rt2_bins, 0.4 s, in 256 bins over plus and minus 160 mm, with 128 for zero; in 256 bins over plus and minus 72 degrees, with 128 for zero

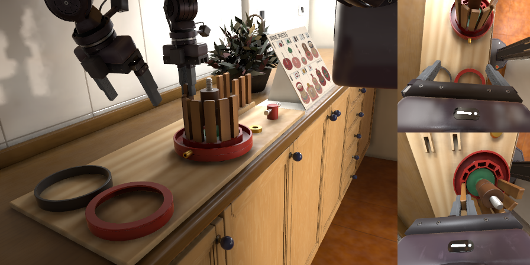R 518 -33 167, 0 -1 -100, -100 -1 0, 11. L 477 207 217, 0 -46 -89, -100 -1 0, 110. Base. Camera 12 644 360, 55 -76 -35, -83 -56 -7

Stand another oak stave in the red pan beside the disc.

0 128 127 128 128 128 128 241 128 128 128 128 128 128 0 128 128 128
